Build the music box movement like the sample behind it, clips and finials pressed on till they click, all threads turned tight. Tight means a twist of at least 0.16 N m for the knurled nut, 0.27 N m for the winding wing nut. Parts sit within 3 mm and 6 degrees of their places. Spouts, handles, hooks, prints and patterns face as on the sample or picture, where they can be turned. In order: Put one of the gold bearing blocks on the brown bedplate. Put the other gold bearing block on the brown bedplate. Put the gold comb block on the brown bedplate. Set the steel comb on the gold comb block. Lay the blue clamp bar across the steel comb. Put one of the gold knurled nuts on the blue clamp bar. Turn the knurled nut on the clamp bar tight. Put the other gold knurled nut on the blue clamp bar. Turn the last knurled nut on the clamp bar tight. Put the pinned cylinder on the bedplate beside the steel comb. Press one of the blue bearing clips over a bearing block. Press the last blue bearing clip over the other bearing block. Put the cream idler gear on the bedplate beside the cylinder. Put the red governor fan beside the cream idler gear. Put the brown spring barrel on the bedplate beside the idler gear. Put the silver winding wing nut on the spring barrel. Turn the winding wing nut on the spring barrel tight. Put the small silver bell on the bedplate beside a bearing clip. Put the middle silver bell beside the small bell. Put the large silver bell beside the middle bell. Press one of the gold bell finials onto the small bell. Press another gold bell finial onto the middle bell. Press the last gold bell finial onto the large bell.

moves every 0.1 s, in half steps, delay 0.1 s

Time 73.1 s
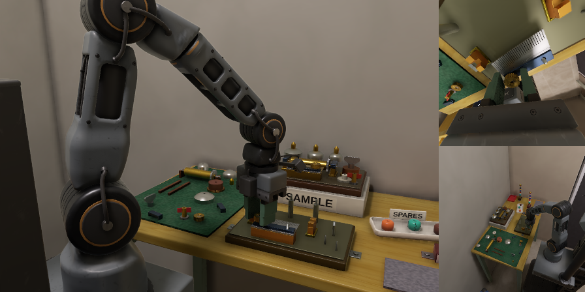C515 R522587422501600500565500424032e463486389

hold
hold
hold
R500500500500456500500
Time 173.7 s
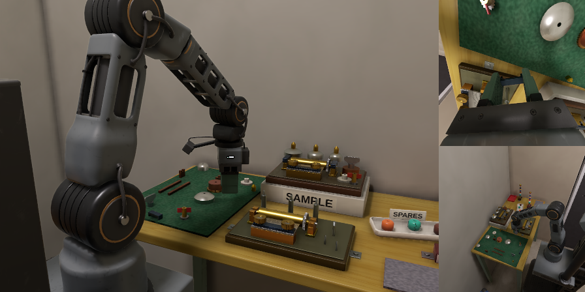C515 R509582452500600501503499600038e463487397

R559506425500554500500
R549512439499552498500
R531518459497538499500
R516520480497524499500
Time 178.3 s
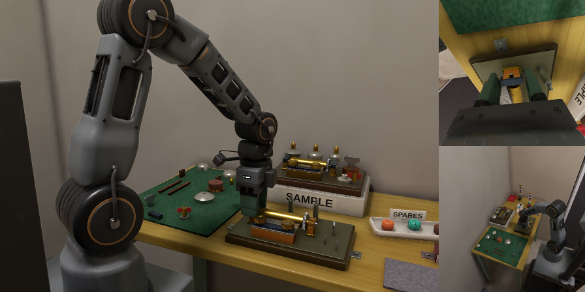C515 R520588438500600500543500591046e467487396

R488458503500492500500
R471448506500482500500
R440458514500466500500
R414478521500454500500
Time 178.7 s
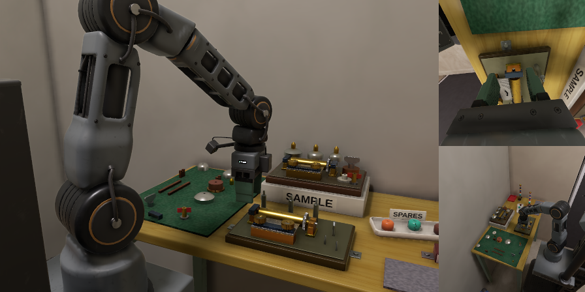C515 R513579440500600500529499596051e460485391

R402490524500448500500
R399498523500446500500
R399500523500444500500
R397502524501444502500
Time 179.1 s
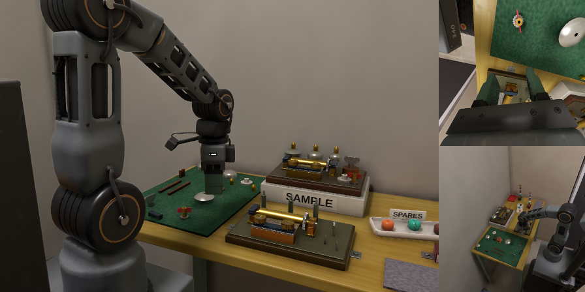C515 R491578445501600500490500599051e452485383

R397500524499446503500
R399502523499446503500
R401514522501444502500
R408528520501446502500
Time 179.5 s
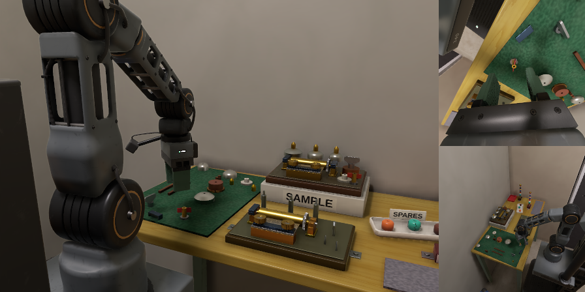C515 R470579449501600500451500587051e450485380

R432546516500446500500
R461560510500448500500
R482552504501460502500
R494534501501474502500
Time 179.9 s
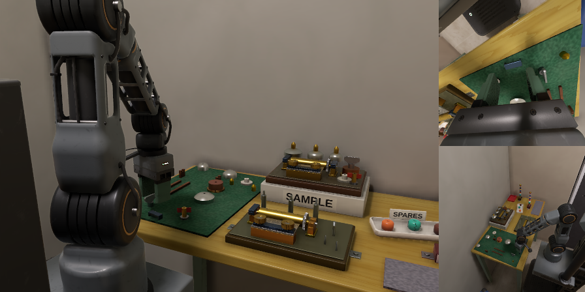C515 R459589452501600500423500564051e452485387

R500516500
hold
R500500500500500500500
hold
hold
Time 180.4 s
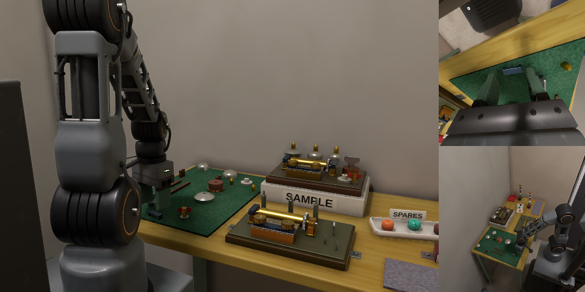C515 R459591452501600501420500560051e452485389

R500506500
R500514500
R500526500
R500536500
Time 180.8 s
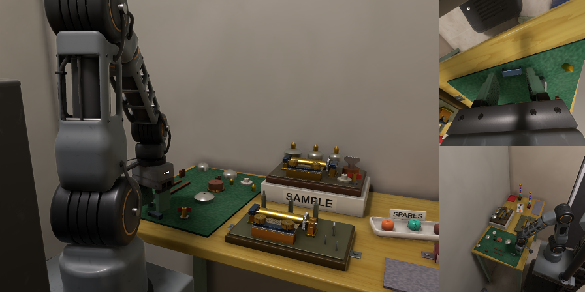C515 R459594452501600501420500560051e452485392

R500530500
R500518500
R500508500
hold
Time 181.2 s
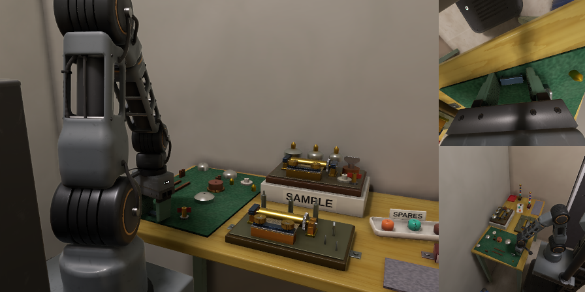C515 R459599452501600501420500560051e453486396

hold
R500500500500500500480
hold
hold
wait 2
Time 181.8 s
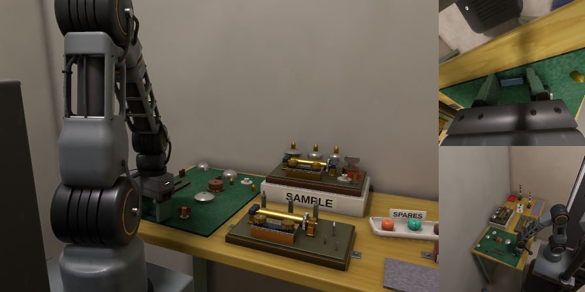C515 R459599452501600501420500560043e453486396

hold
R500498500
R500488500
R500476500500500500490
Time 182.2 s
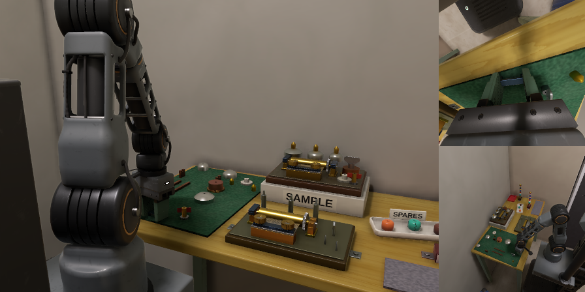C515 R459599452501600501420500560038e452486395

R502454499500504500500
R506432499500512500500
R528424492498524501500
R551430484498532501500
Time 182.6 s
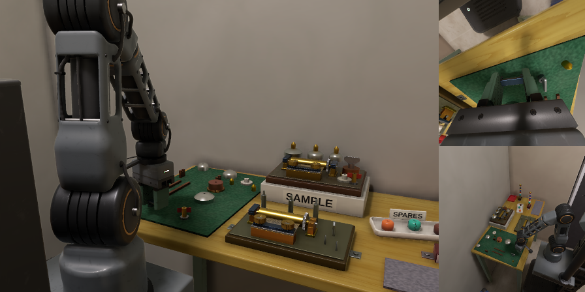C515 R460587451501600501424500565038e451485384

R575454476500538500500
R591480471500538500500
R600496470499538498500
R603500468499538498500
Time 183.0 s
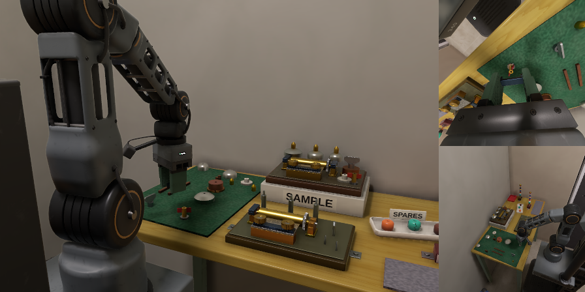C515 R477579447499600501444499583038e450485380

R602502467499538498500
R602502467499538498500
R603502468499536498500
R603502468499536498500
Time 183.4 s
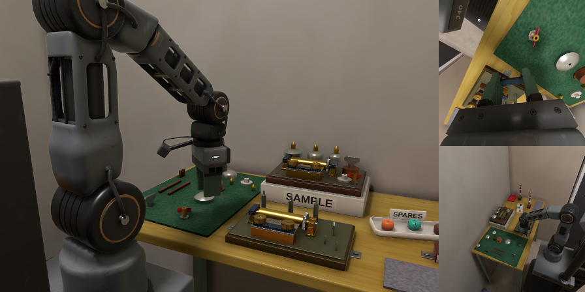C515 R499579440500600501470499595038e453485385

R603502468499538498500
R603502468499540498500
R601504469499538498500
R601504469499538498500
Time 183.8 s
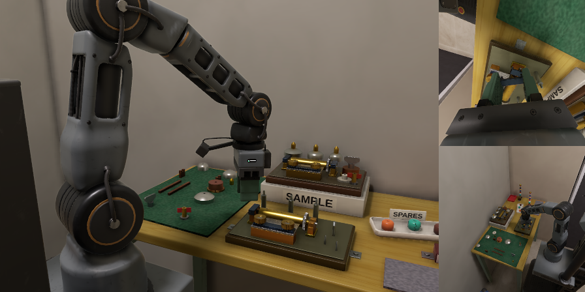C515 R521579433500600500498500600038e463486391

R602504467500536500500
R599506469500536500500
R587516473499538498500
R569528478499536498500
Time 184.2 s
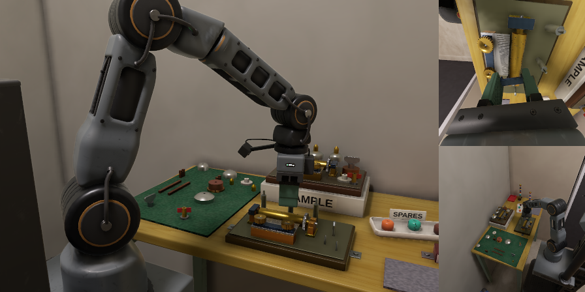C515 R542579426500600500525500597038e477490395

R541532486499528498500
R518528496499518498500
R506514501
R502506499500502500500
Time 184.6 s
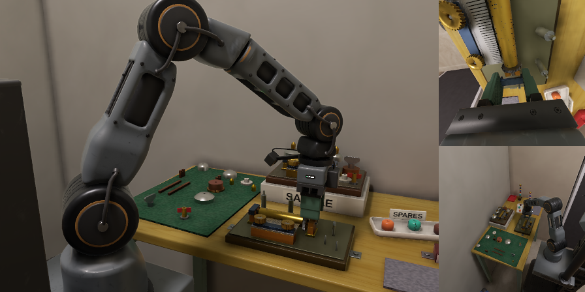C515 R550585424501600500542500591038e482492396

hold
R500500500
hold
R500504500
R500510500
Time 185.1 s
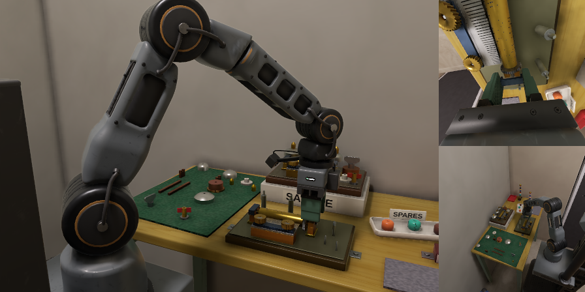C515 R550585424501600500542500591038e483493396

R500510500
R500510500
R500510500
R500510500
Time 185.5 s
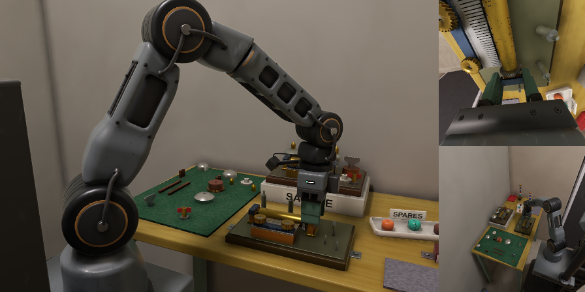C515 R550588424501600500542500591038e484493396

R498508501
R498508501
R500506500
hold
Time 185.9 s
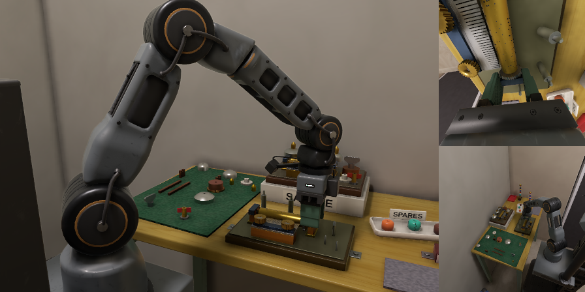C515 R550589424501600500542500591038e484493397

hold
R500510500
R500514500
R499518498
R499524498
R499528498
R499534498
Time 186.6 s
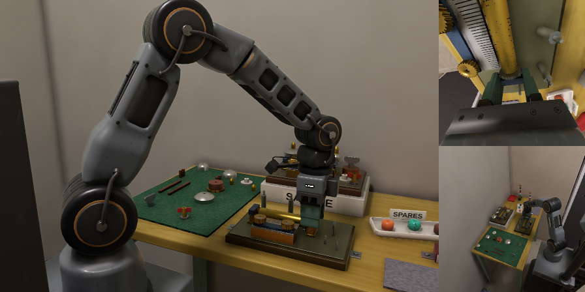C515 R550589424502600500542499591038e484493397

hold
R500532500
hold
R500530500
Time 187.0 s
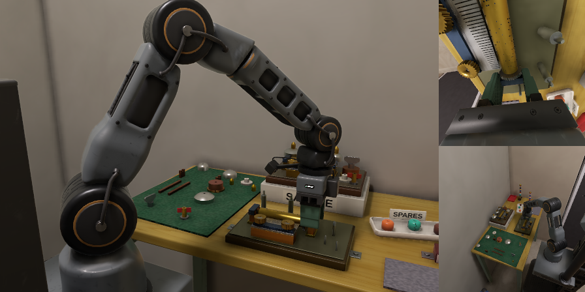C515 R550589424501600500542500591038e485493397

R500520500
R500510500
R500508500
hold
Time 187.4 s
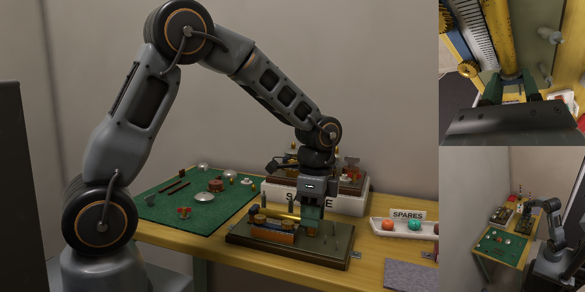C515 R550589424501600500542500591038e484493397

hold
R500504500500500500510
R500502500500500500508
hold
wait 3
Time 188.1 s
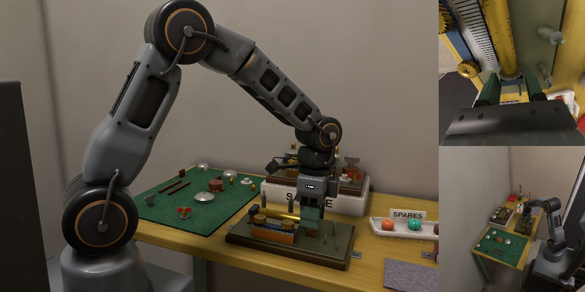C515 R550589424501600500542500591046e484493397

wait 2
R500488500
R499474503
R495456515500496500500
R489446535500490500481
